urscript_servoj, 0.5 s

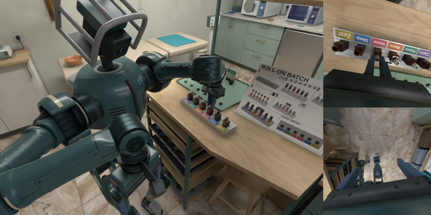R joints 113 53 -91 120 -70 98 -112, 366 -200 232, 0 0 -100, 0 -100 0, 110. L joints 112 -16 110 132 82 66 141, 255 427 96, 0 -1 -100, -95 32 0, 14. Torso joints 440. Base. Camera 580 -348 685, -53 60 -60, 77 64 -4
servoj([1.9659, 0.9328, -1.5932, 2.0900, -1.2174, 1.7077, -1.9622]) # right
rq_move(0) # right
servoj([1.9579, -0.2736, 1.9177, 2.2992, 1.4320, 1.1591, 2.4572]) # left
rq_move(221) # left
set_torso([0.440])
set_base([0.000, 0.000, 0.0000])

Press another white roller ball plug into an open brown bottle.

rq_move(175) # left
